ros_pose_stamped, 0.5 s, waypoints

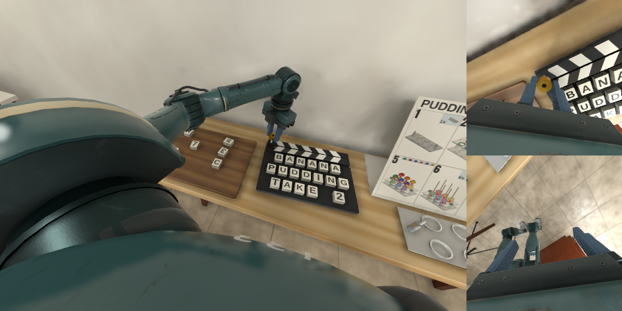R 307 -300 246, 0 1 -100, 0 -100 -1, 110. L 555 312 63, -1 2 -100, -21 -98 -2, 29. Base. Head 45 47. Camera 86 56 509, 48 48 -74, 70 -71 0
right_pose: {position: {x: 0.3069, y: -0.3003, z: 0.2461}, orientation: {x: -1.000, y: 0.000, z: 0.000, w: 0.003}}
right_gripper: {position: 0.1100}
left_pose: {position: {x: 0.5547, y: 0.3123, z: 0.0630}, orientation: {x: -0.995, y: 0.103, z: 0.006, w: 0.011}}
left_gripper: {position: 0.0291}
base: {forward: 0.0000, left: 0.0000, turn_left: 0.000}
head: {pan: 0.782, tilt: 0.826}

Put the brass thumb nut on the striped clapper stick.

right_pose: {position: {x: 0.3068, y: -0.3003, z: 0.2460}, orientation: {x: -1.000, y: 0.000, z: -0.001, w: 0.003}}
left_pose: {position: {x: 0.5545, y: 0.3122, z: 0.0590}, orientation: {x: -0.995, y: 0.102, z: 0.006, w: 0.011}}
left_gripper: {position: 0.0222}
base: {forward: -0.0001, left: 0.0000, turn_left: 0.000}
